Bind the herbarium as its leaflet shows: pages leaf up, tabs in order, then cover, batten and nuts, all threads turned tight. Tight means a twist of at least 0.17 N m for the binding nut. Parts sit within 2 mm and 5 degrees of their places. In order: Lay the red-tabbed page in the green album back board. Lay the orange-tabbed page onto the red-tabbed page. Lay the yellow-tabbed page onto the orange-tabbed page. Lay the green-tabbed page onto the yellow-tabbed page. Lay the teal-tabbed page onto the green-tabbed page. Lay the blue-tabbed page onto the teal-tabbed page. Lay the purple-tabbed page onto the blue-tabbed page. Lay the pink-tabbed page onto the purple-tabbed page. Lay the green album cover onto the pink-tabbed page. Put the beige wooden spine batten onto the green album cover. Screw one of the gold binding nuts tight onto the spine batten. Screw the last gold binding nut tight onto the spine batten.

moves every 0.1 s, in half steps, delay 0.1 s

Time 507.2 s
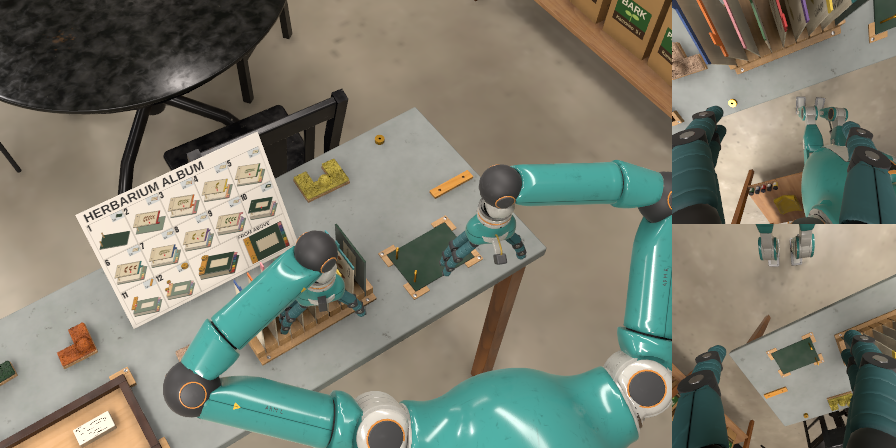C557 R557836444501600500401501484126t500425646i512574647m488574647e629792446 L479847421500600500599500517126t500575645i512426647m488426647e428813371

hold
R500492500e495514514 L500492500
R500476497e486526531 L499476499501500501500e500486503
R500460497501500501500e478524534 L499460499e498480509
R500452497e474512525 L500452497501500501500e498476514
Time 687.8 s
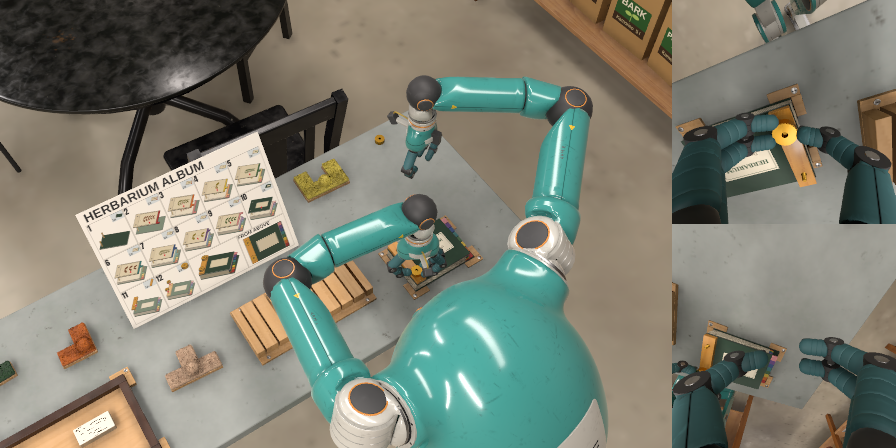C557 R532870528500600500554500584030t500476629i512523630m488523630e606819522 L530897472502600499401502483018t500521629i512487631m488485632e462841436

L498500500500508500500t500495498i500502498m500505498
L498500500500546500500t500494497i500503497
L500500500500588500500i500504497m500506498
L500500502502606500500t500495498
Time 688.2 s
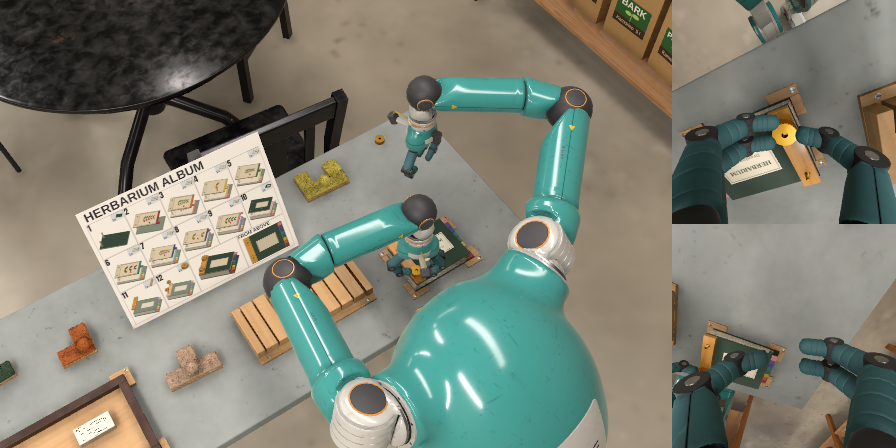C557 R532870528500600500554500584030t500476629i512523630m488523630e606819522 L530897472502600498400502498017t500520629i512487631m488485631e462841436

L500500502502608500500t500494498i500504498m500506498
L502500502502608500500t500493497i500505497m500507497
L502500502500608500500t500492496
L504500502500608500500
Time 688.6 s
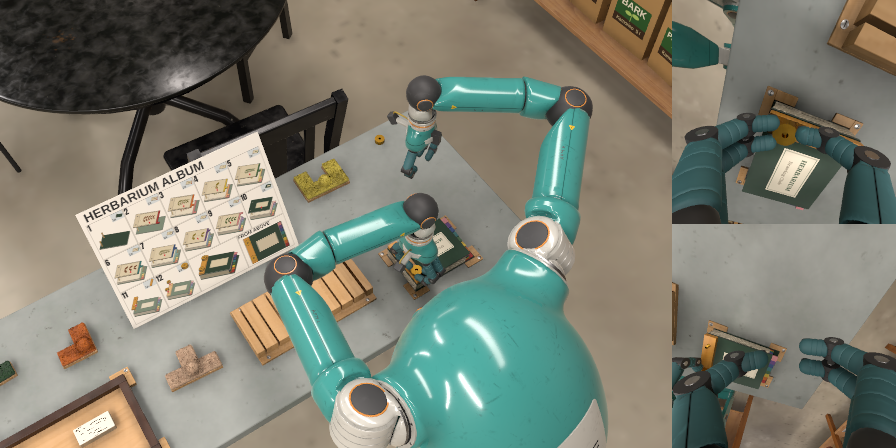C557 R532870528500600500554500584030t500476629i512523630m488523630e606819522 L530897472500600498430502571016t500520629i512488630m488485631e463838437

L504500500502610498500
L506500500502610498500i500506497
L506500500502608500500
L508500500502608500500
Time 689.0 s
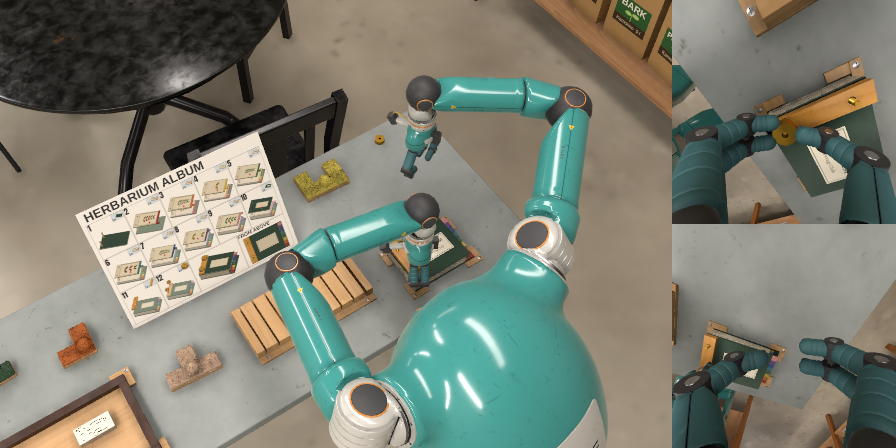C557 R532870528500600500554500584030t500476629i512523630m488523630e606819522 L529897472498600498505502600016t500520629i512487630m488485631e464836437

L508500500502610498500
L508500498502610498500
L508502498502610498500
L508502497500610500500
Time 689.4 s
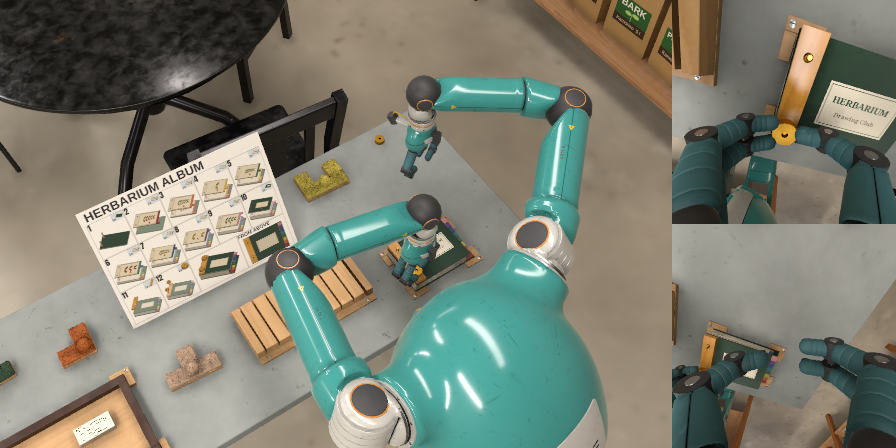C557 R532870528500600500554500584030t500476629i512523630m488523630e606819522 L529897473497600500577502564016t500519629i512487631m488485631e464834437

L508502497500608500500
L508502495500608498500
L506502494502610498500
L506502494502610498500
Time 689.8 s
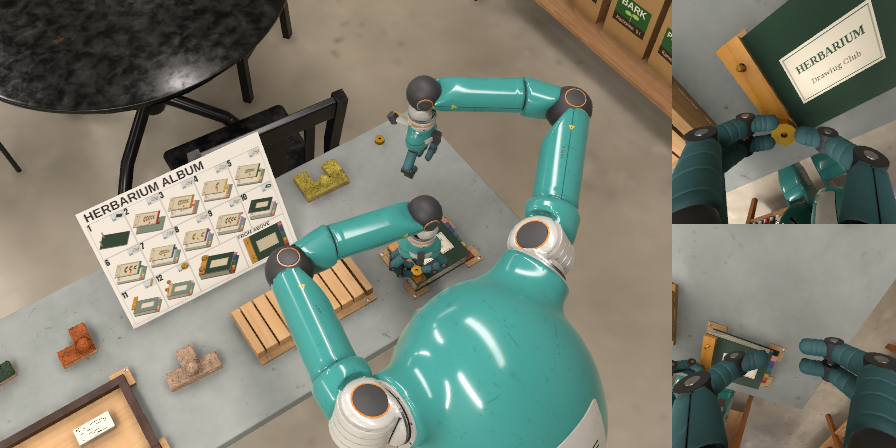C557 R532870528500600500554500584030t500476629i512523630m488523630e606819522 L530897473497600502599503487016t500519629i512487631m488484631e464833437

L504502494500610498500
L504502494500610498500
L504502494500608498500
L502502494500608500500
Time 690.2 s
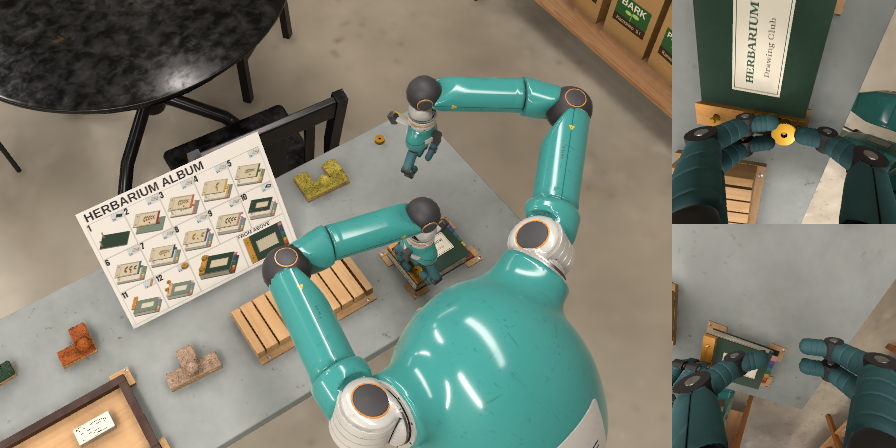C557 R532870528500600500554500584030t500476629i512523630m488523630e606819522 L530897473500600503556503417016t500519629i512487631m488484631e463832437

L502502494500608500500
L502502494500608500500
L500502496500610498500t500495498i500505497m500507498
L500502496500610500500t500498499i500502499m500502499
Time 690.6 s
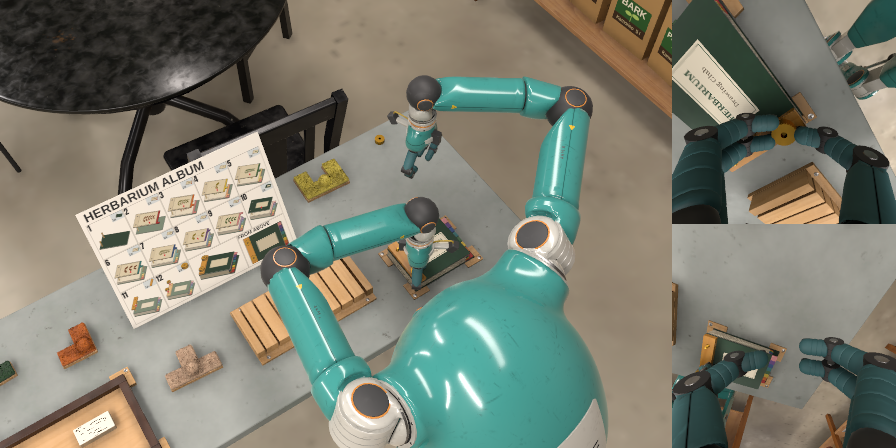C557 R532870528500600500554500584030t500476629i512523630m488523630e606819522 L530897473501600502478503403016t500519629i512487631m488484631e462831437

L500502496500594500500t500501500i500499500m500499500
L500500498498516500500t500502500i500497500m500498500
L500500500498434500500t500504500i500496500m500497500
L500500500500398500500i500496500m500497500
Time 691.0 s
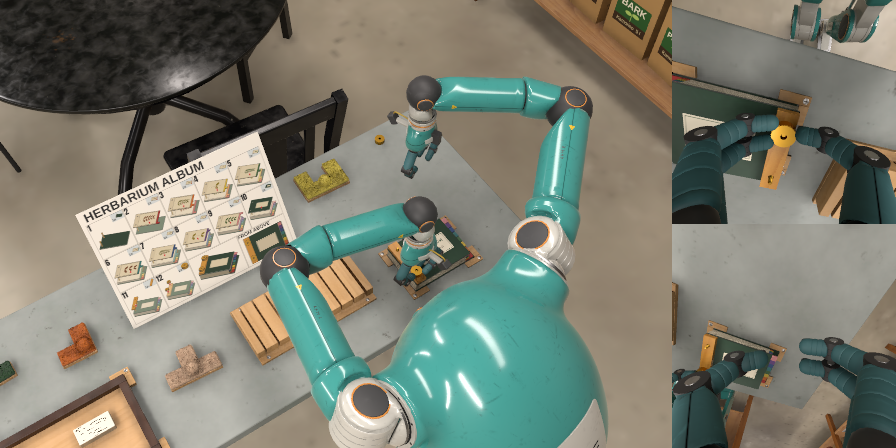C557 R532870528500600500554500584030t500476629i512523630m488523630e606819522 L530897472503600500431502427019t500520629i512486631m488482632e462831437

L502500500500392500500t500501500
L502500500498392500500
L500502500498392500500
L500502500498392502500
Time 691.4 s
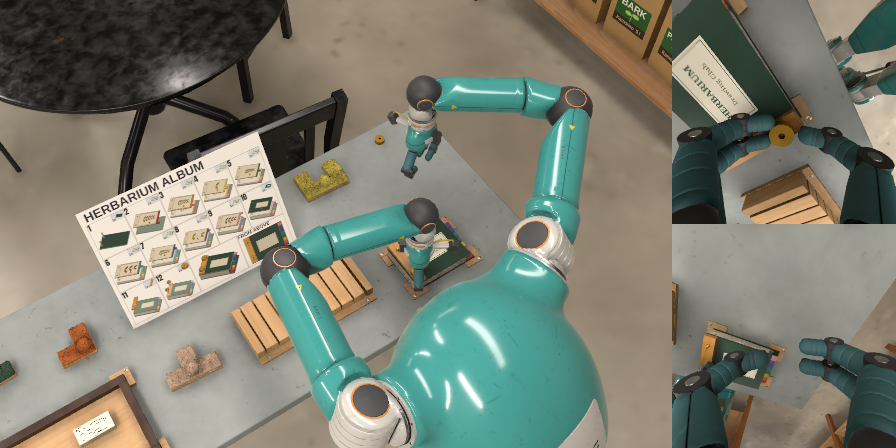C557 R532870528500600500554500584030t500476629i512523630m488523630e606819522 L530897472502600502504502400024t500522629i512483631m488479632e462832437

L502500500498392502500t500499500i500497500m500500499
L500500500500392500500
L500500500500392500500
L500500502498392500500
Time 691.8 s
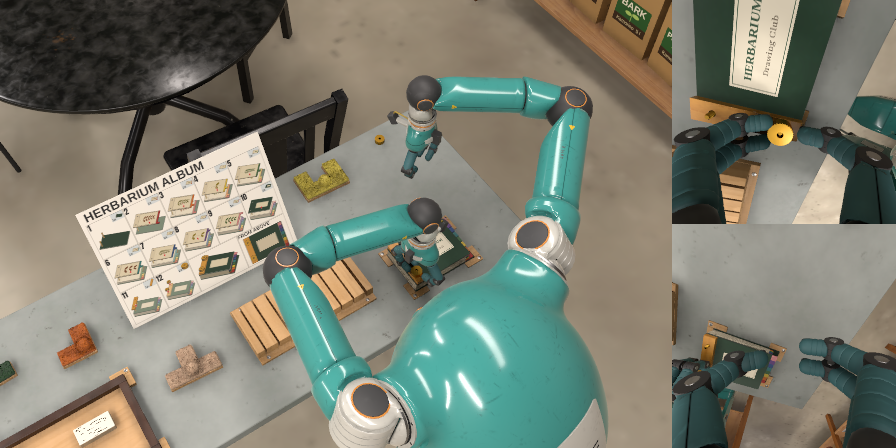C557 R532870528500600500554500584030t500476629i512523630m488523630e606819522 L530897472499600502576502435025t500522629i512480631m488479631e463832437

L500500502498392500500
L500500502500392502500
L500500500500390502500
L500500500500392500500
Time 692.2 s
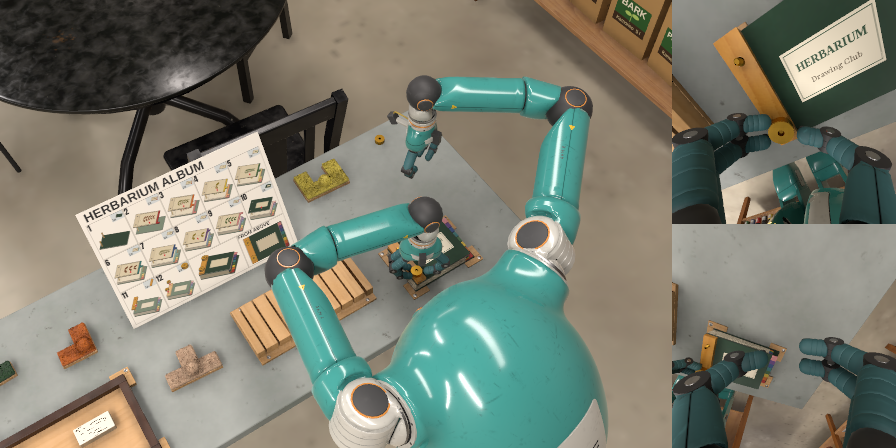C557 R532870528500600500554500584030t500476629i512523630m488523630e606819522 L530897472498600501599502512025t500521629i512480631m488479631e464833438

L500500500498392500500
L498500500498392500500
L498500500498392500500
L498500502498392500500
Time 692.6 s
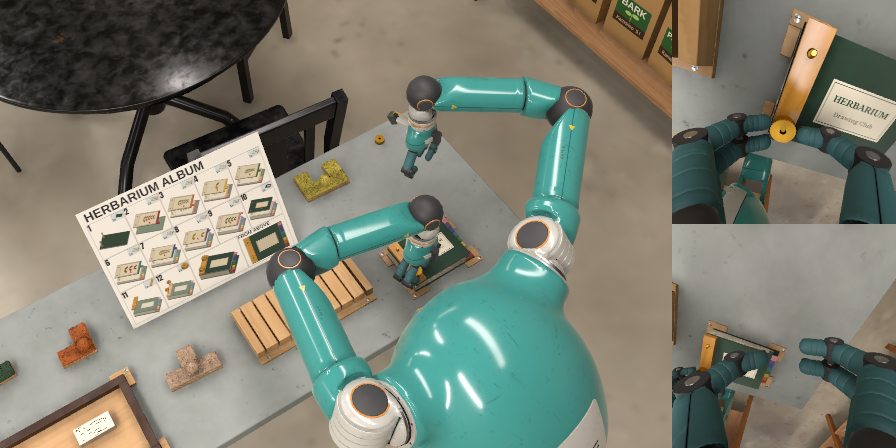C557 R532870528500600500554500584030t500476629i512523630m488523630e606819522 L530897472498600499558502582025t500521629i512480631m488479631e464835438

L500500500498392502500
L500500500500392502500
L500500500500392500500
L498502500498392500500
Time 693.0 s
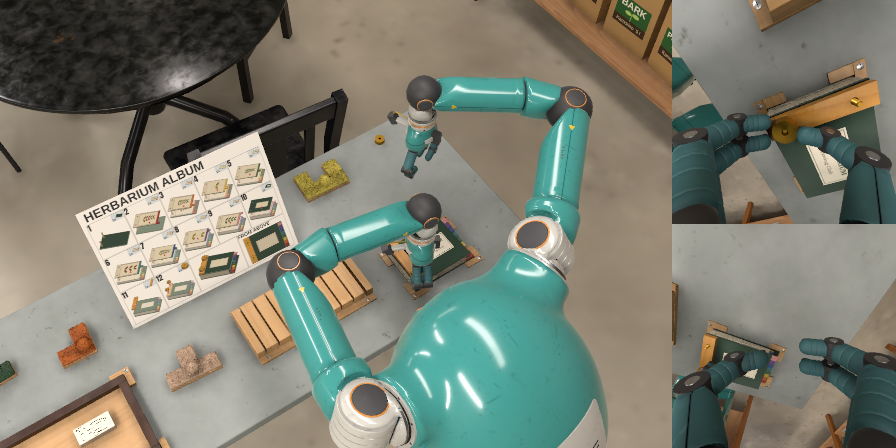C557 R532870528500600500554500584030t500476629i512523630m488523630e606819522 L530897472499600498479502598025t500521629i512480631m488479631e464836437

L498502498498392500500
L500500498498392502500
L500500498498392502500i500504500m500504500
L500500500500392500500i500505500m500505500e496518496
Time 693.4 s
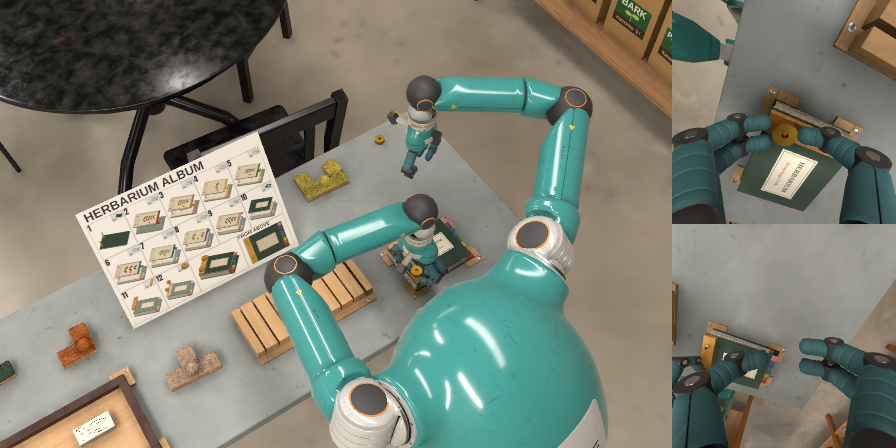C557 R532870528500600500554500584030t500476629i512523630m488523630e606819522 L530897472501600497414502551025t500522629i512480631m488479631e463839437

L500500500500400500500i500505500m500505500
L500500500500438500500i500505500m500505500
L500500500500478500500i500505500m500505500
Li500505500m500500499
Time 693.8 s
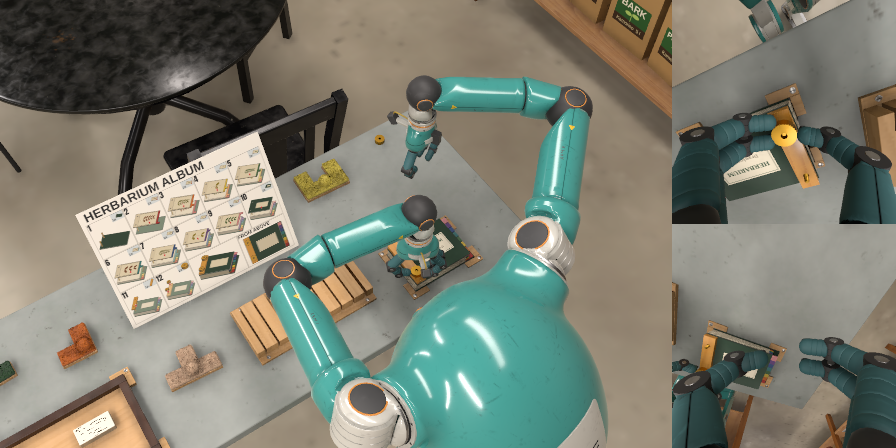C557 R532870528500600500554500584030t500476629i512523630m488523630e606819522 L530897472502600499401502485020t500522629i512485631m488484631e462841436

Li500505500m500499499
L498500500500508500500t500496499i500502498m500503498
L500500500500546500500t500494498i500503497m500506498
L500500500500586500500t500494498i500504497
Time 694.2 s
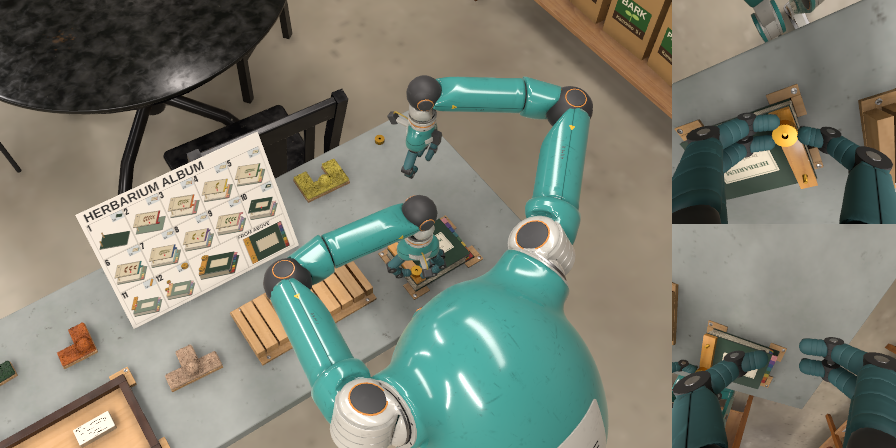C557 R532870528500600500554500584030t500476629i512523630m488523630e606819522 L530897472502600499401502486018t500521629i512488632m488484630e462841436

L500500500502604500500t500494497i500505497m500506498
L500500500502608500500m500506498
L502500500500610500500t500493497i500506497
L502500500500608500500t500492497m500507498
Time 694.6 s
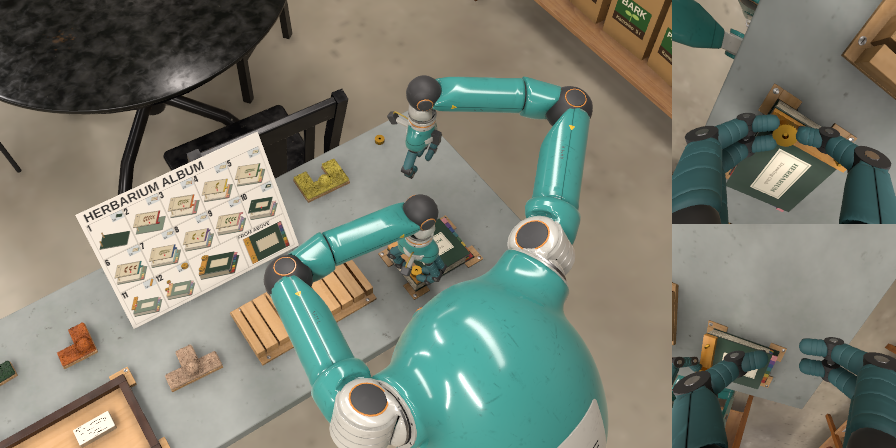C557 R532870528500600500554500584030t500476629i512523630m488523630e606819522 L530897472501600498417502556016t500520629i512487631m488486631e463839436

L502500502502608498500t500492496m500507497
L502500502502610498500i500507496
L504500500502608500500
L504500500502608500500
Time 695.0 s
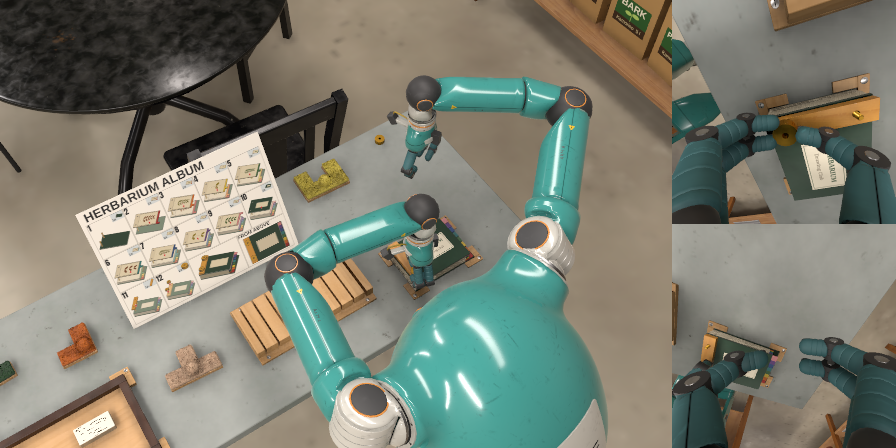C557 R532870528500600500554500584030t500476629i512523630m488523630e606819522 L529897472499600498485502599016t500520629i512487631m488486631e463837437

L506500500502608500500
L506500500502610500500
L506500498502610498500
L506500498502608498500
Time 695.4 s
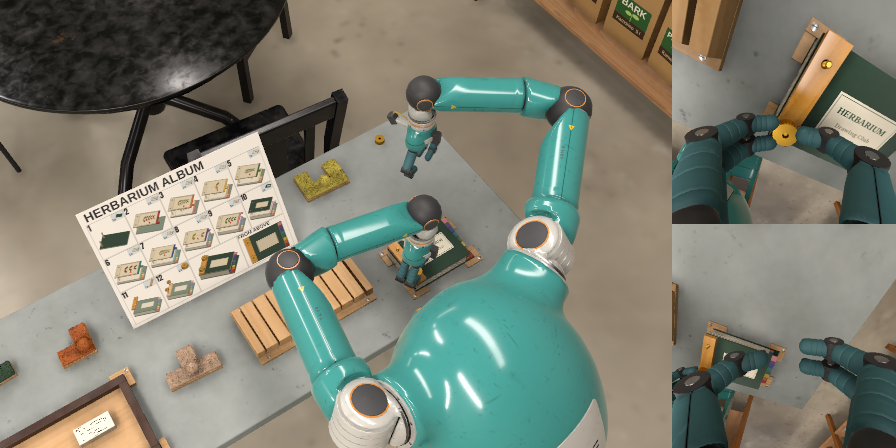C557 R532870528500600500554500584030t500476629i512523630m488523630e606819522 L529897472497600499563503578016t500520629i512487631m488486631e464835437

L506500496502608498500
L506500496500610500500
L506500496500610500500
L506500494502608498500
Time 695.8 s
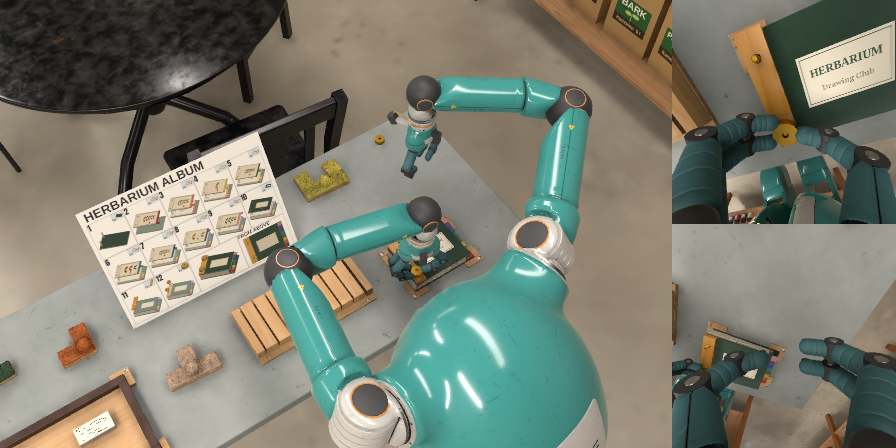C557 R532870528500600500554500584030t500476629i512523630m488523630e606819522 L529897473497600501600503507016t500520629i512487631m488486631e464833437

L506500494502608498500
L504500494500610498500
L504500494500610498500
L504500494500610498500
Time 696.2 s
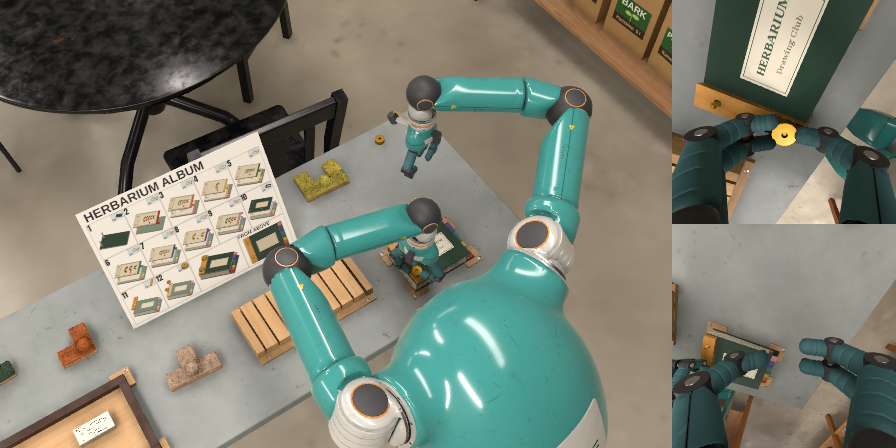C557 R532870528500600500554500584030t500476629i512523630m488523630e606819522 L530897473499600503573503431016t500519629i512486631m488485631e463832437

L502500494500610500500
L502500494500608500500
L502500494500608498500
L502498494500608498500t500495498i500507497m500506498
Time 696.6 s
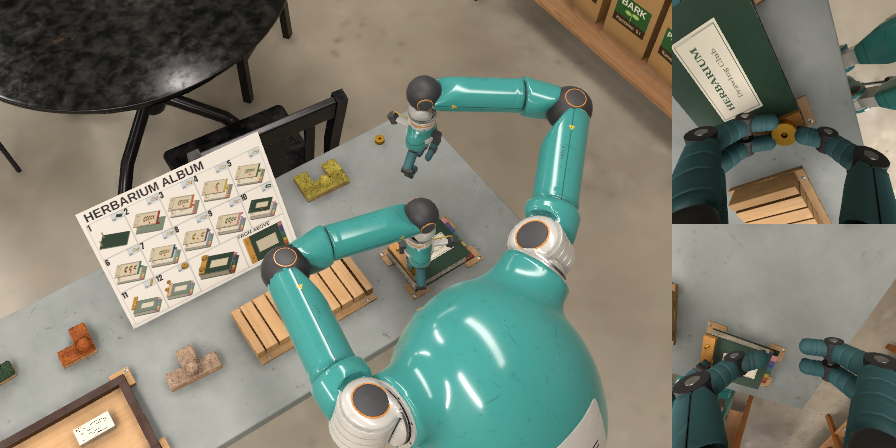C557 R532870528500600500554500584030t500476629i512523630m488523630e606819522 L530897473501600503498503400016t500519629i512486631m488485631e462832437

L500498494500610500500t500498499i500502499m500502499
L500500496500594500500t500501500i500499500m500499500
L502500496500516500500t500502500i500498500m500498500
L502500498498434500500t500504500i500496500m500497500
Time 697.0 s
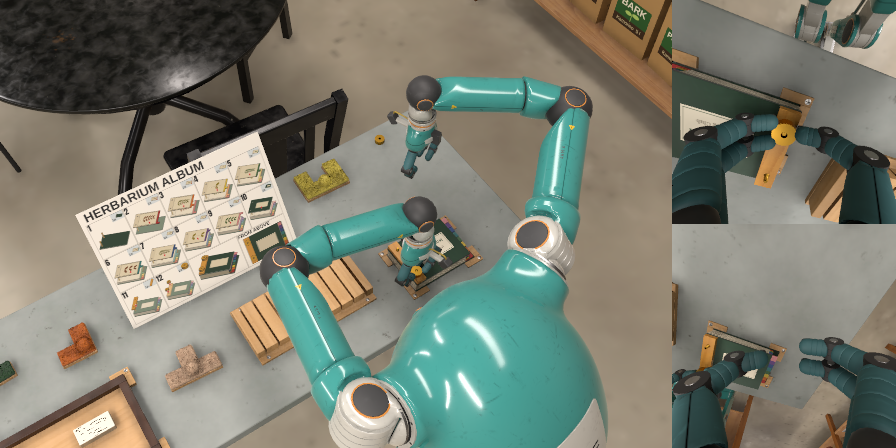C557 R532870528500600500554500584030t500476629i512523630m488523630e606819522 L530897472503600501428502431017t500520629i512486632m488484632e462831437

L500500500498398500500m500497500
L498500500498392500500t500502500
L498500500498392502500t500499500m500499499
L500500500498392502500
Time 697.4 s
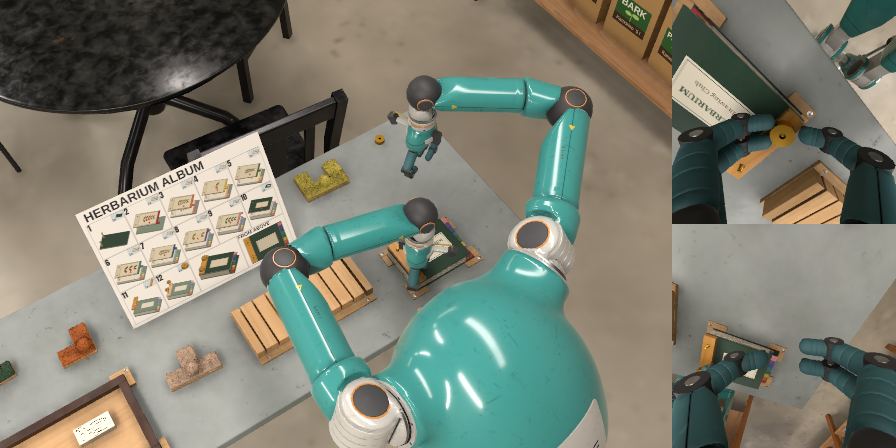C557 R532870528500600500554500584030t500476629i512523630m488523630e606819522 L530897472502600502484502401024t500523629i512482632m488481632e462832437

L502500500500392500500
L500500500500392500500
L500500500498392500500i500497499m500499500
L500500500498392500500
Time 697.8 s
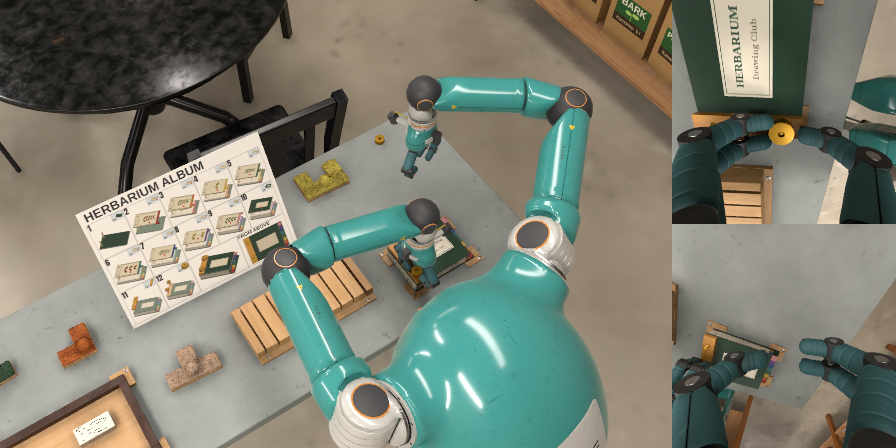C557 R532870528500600500554500584030t500476629i512523630m488523630e606819522 L530897472500600503562502421024t500522629i512482632m488480631e462832437

L500500500500392502500
L500500500500392502500
L500498500498392500500i500501500
L500498500498392500500i500501500
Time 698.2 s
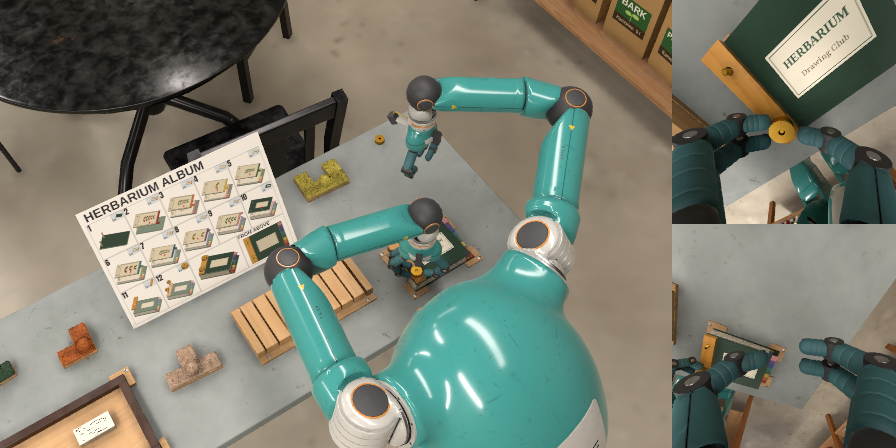C557 R532870528500600500554500584030t500476629i512523630m488523630e606819522 L530897472498600502600502492025t500522629i512479631m488480631e464833437

L500500500500390500500t500499500
L500500500500392500500
L498500500498392500500
L500500500498392502500
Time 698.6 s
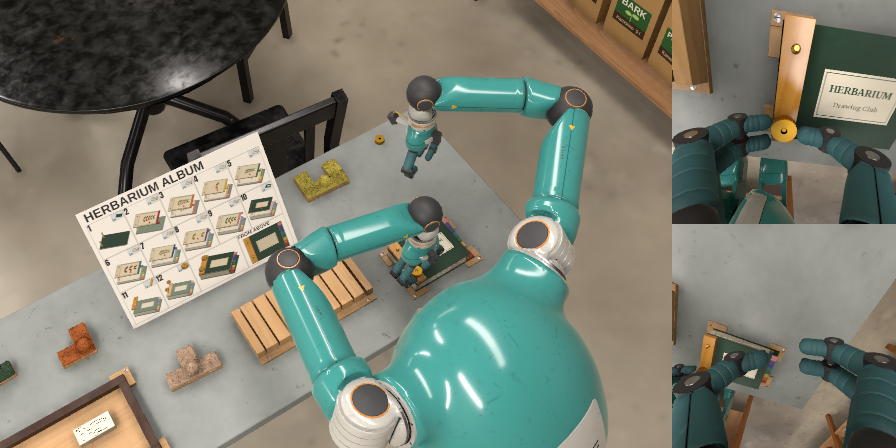C557 R532870528500600500554500584030t500476629i512523630m488523630e606819522 L530897472498600500573501568024t500521629i512480631m488479631e464834437

L500500500498392502500
L500500500498392500500
L498500500500392500500
L498500500500392500500
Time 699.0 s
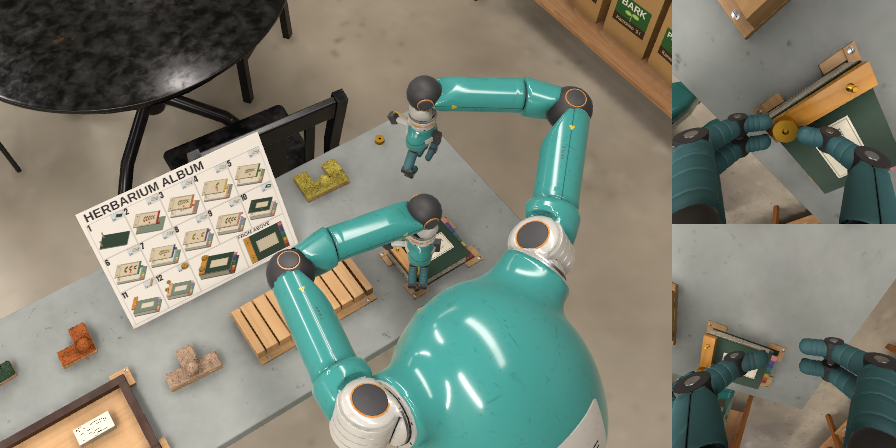C557 R532870528500600500554500584030t500476629i512523630m488523630e606819522 L530897472499600498499502600024t500521629i512480631m488479631e464836437

L500500498498392500500
L500500498498390500500
L500500500498392500500t500499500m500501500
L500500500498392500500t500500501i500504500m500505500
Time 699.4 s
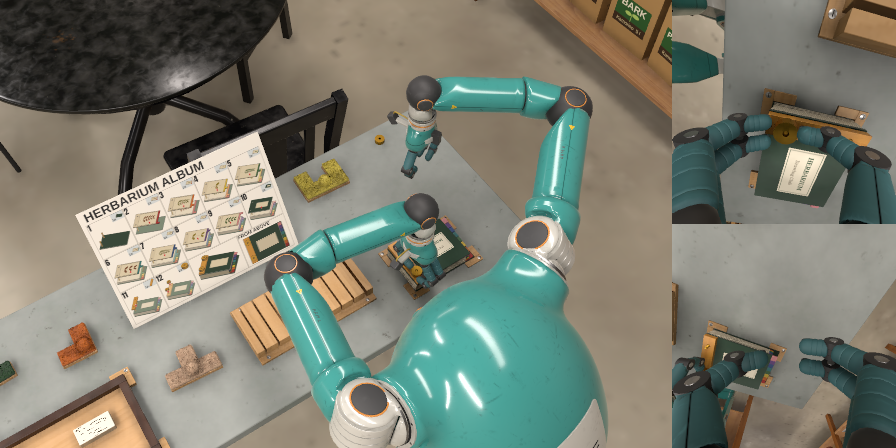C557 R532870528500600500554500584030t500476629i512523630m488523630e606819522 L530897472501600498425502567025t500522629i512480631m488479631e463838437

L500500500498392502500t500501500i500505500m500506500
L500500500500400502500t500500499i500505500m500506500
L500500500500438500500i500505500m500506500
L498500500500478500500i500505500m500500499
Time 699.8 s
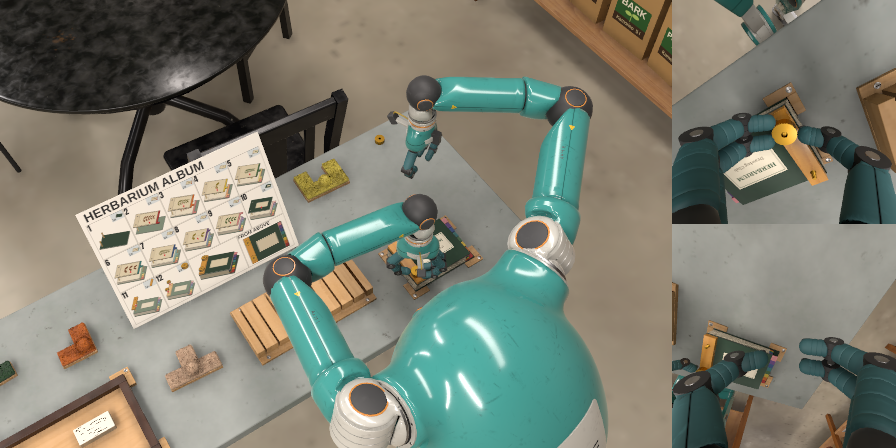C557 R532870528500600500554500584030t500476629i512523630m488523630e606819522 L530897472502600499400502493021t500522630i512484631m488484631e462839436

Li500505500
Lt500499501i500501500m500502499
L500502500500508500500t500496499i500502498m500505498
L500502500500546500500t500494498i500503498m500507498
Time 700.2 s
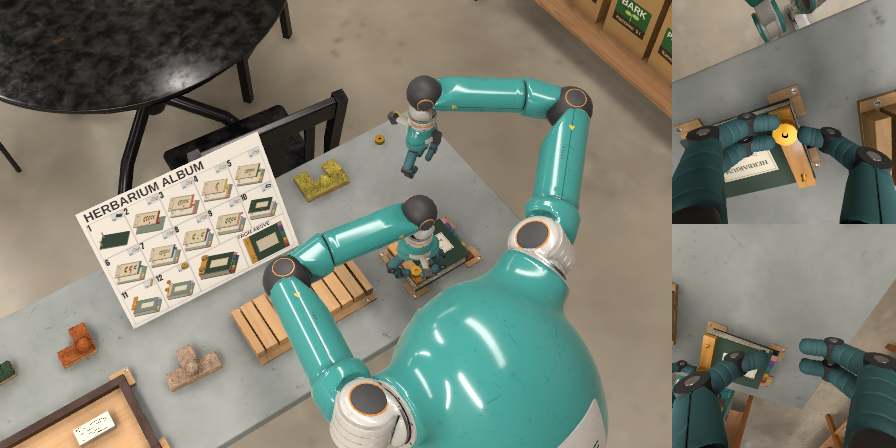C557 R532870528500600500554500584030t500476629i512523630m488523630e606819522 L530897472502600499401502483018t500522629i512488631m488484631e462840436

L500500500500588500500t500493497i500505497m500508497
L498500500500606498500t500492496i500506497m500509496
L500500500502608498500t500491495i500507496
L500500500502608500500t500489495i500508496m500510495
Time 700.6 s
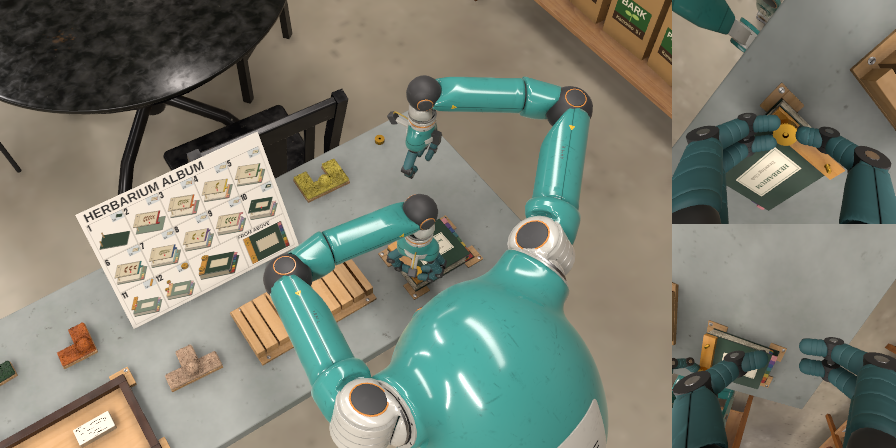C557 R532870528500600500554500584030t500476629i512523630m488523630e606819522 L530897472501600497407502538016t500520629i512488630m488485631e463838436

L500500500502608500500t500488494i500508495m500511494
L502500500502608500500i500509495m500512494
L502500500500610500500
L502500500500610500500
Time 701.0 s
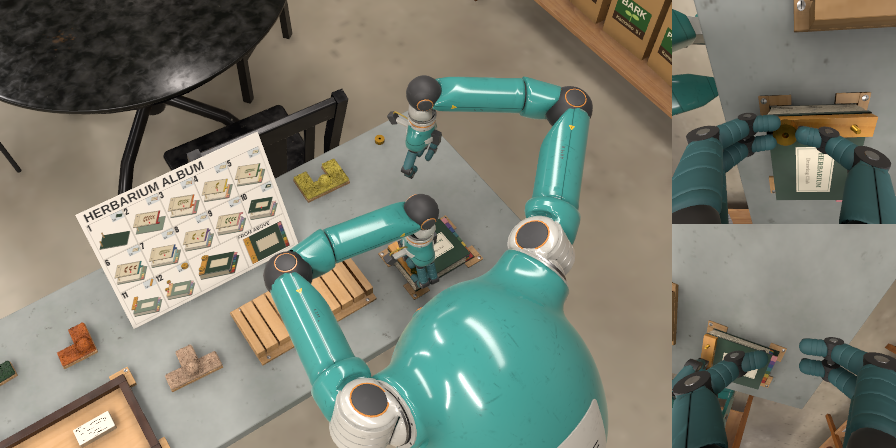C557 R532870528500600500554500584030t500476629i512523630m488523630e606819522 L529897472499600498465502593016t500520629i512488630m488485631e463836437

L502500500502608500500
L504500500502608498500
L504500498500610498500
L504500498502610500500
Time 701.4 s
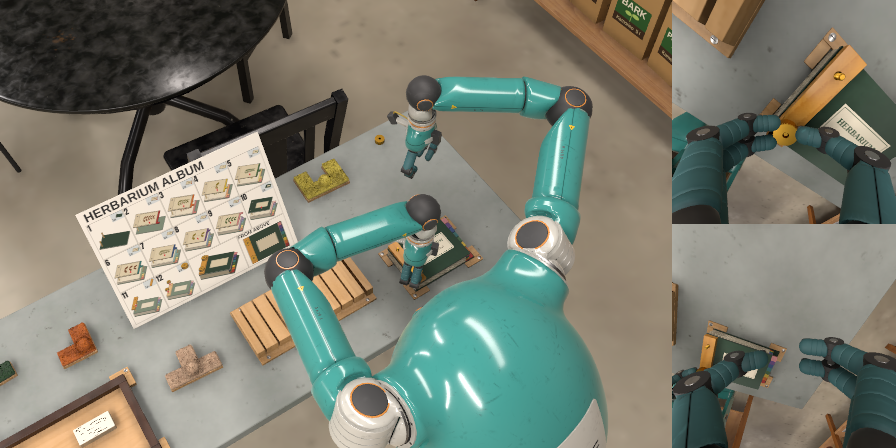C557 R532870528500600500554500584030t500476629i512523630m488523630e606819522 L529897472498600499545502589016t500520629i512488630m488486631e464835437

L504500496502608500500
L504500496500608498500
L504500496500610498500
L504500496502610498500
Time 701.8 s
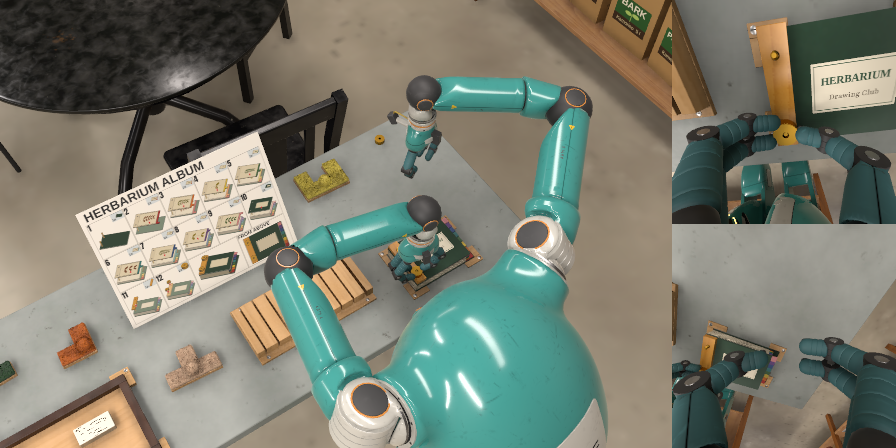C557 R532870528500600500554500584030t500476629i512523630m488523630e606819522 L529897473497600501596502527016t500520629i512488630m488486631e463833437

L504500494502610500500
L504500494500610500500
L502500492500610500500
L502500492500608498500
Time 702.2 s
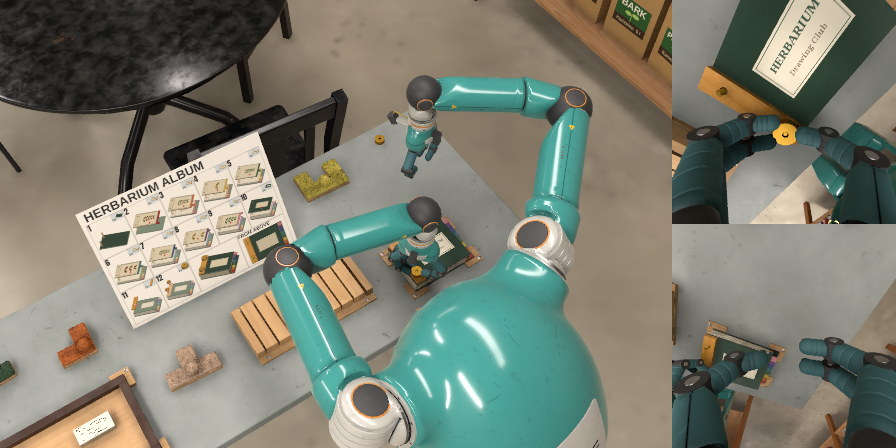C557 R532870528500600500554500584030t500476629i512523630m488523630e606819522 L530897473498600502585503447016t500520629i512488631m488485631e463832437

L502500492500604498500t500488493m500513492
L500500494500580498500
L500500494500552500500
L502500496500538500500
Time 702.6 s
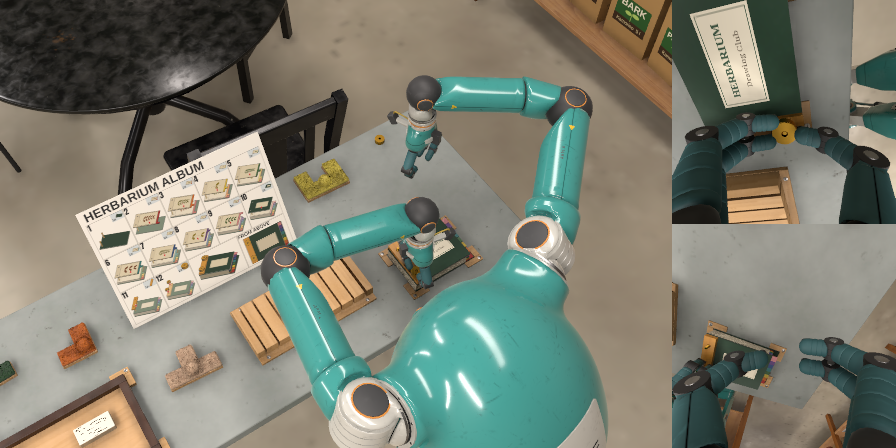C557 R532870528500600500554500584030t500476629i512523630m488523630e606819522 L530897473501600503528502404016t500519629i512486631m488485632e462831437

L502502496500536500500
L500500500500496500500
hold
hold
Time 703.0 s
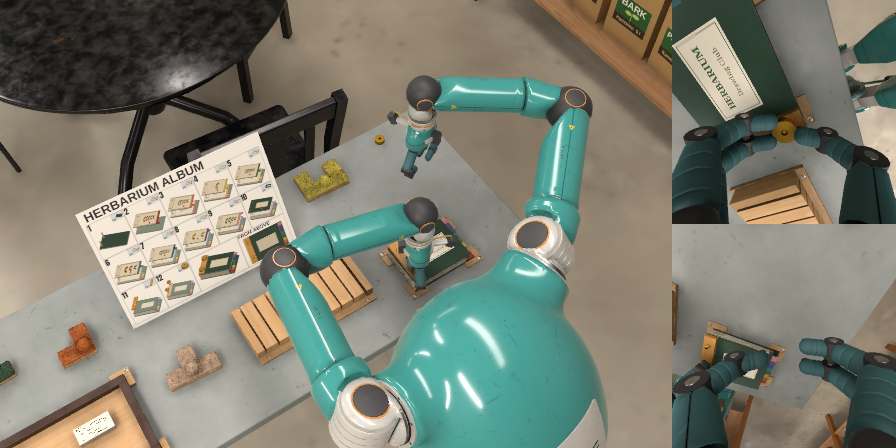C557 R532870528500600500554500584030t500476629i512523630m488523630e606819522 L530897473501600503512503401016t500519628i512486632m488486631e462831437

Lt500490495i500512493
hold
Lt500492496i500510495m500510494
Lt500497499i500504498m500504498
Lt500501500i500499500m500499500
Lt500502500i500498500m500498500
Lt500503500i500496500m500496500
Lt500504500i500495500m500495500
Lt500504500i500494499m500495499
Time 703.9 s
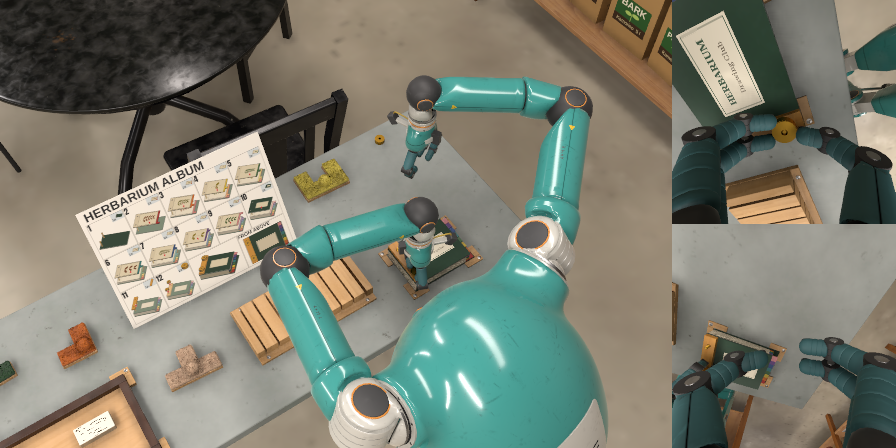C557 R532870528500600500554500584030t500476629i512523630m488523630e606819522 L530897473501600503515502401020t500521628i512484632m488484632e462831437

Lt500500501
Li500498499
hold
L500500500500494500500
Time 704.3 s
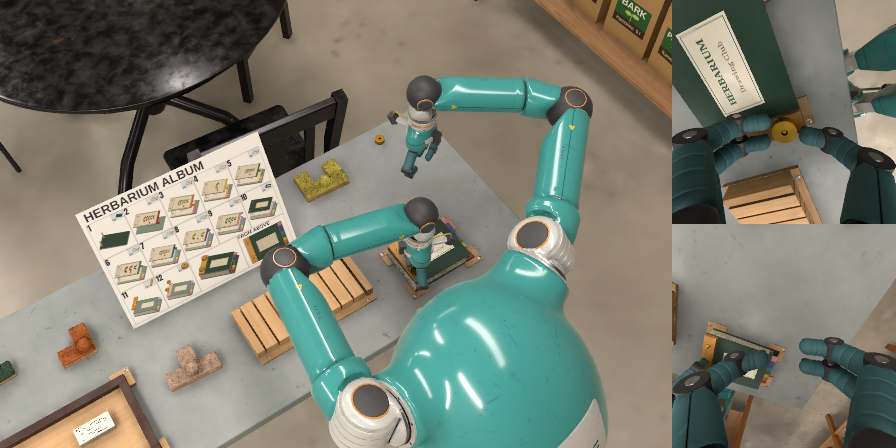C557 R532870528500600500554500584030t500476629i512523630m488523630e606819522 L530897473501600503515503401027t500523629i512479631m488479631e462831437

L500500500500460500500
L500500500500420500500
L500500500498400500500
L500500500498402500500
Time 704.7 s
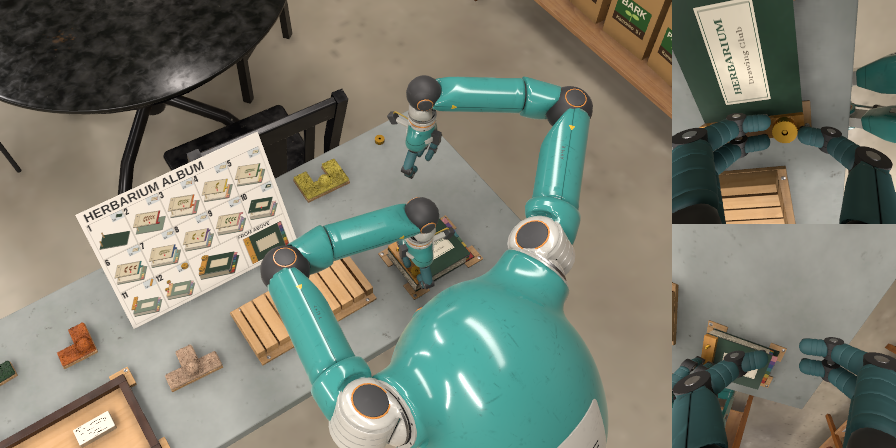C557 R532870528500600500554500584030t500476629i512523630m488523630e606819522 L530897473500600503545503411026t500522629i512479631m488479631e462831437

L500500500500436500500
L500500500500476500500
hold
hold
